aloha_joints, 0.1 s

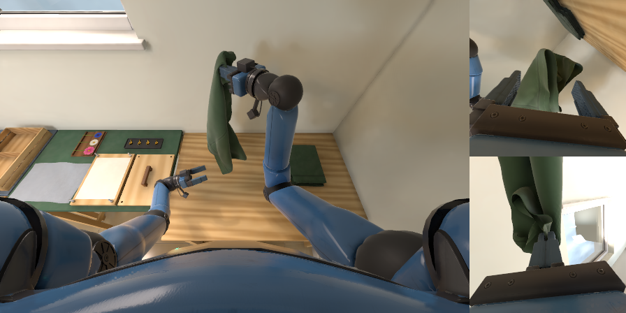R joints -17 34 131 22 -88 -6, 585 29 1477, 75 63 -21, -64 77 0, 4. L joints 25 16 40 91 -99 -92, 494 163 983, 31 -95 10, 82 22 -52, 94. Torso joints 845. Base. Head 0 57. Camera 101 0 1757, 54 0 -84, 0 -100 0
[0.431, 0.282, 0.693, 1.590, -1.720, -1.608, 1.00, -0.301, 0.588, 2.283, 0.387, -1.531, -0.101, 0.05, 0.845, 0.000, 0.000, 0.000, 0.002, 1.001]

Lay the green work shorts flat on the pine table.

[0.412, 0.310, 0.618, 1.602, -1.723, -1.642, 1.00, -0.301, 0.587, 2.287, 0.390, -1.529, -0.100, 0.00, 0.845, 0.000, 0.000, 0.000, 0.003, 1.001]
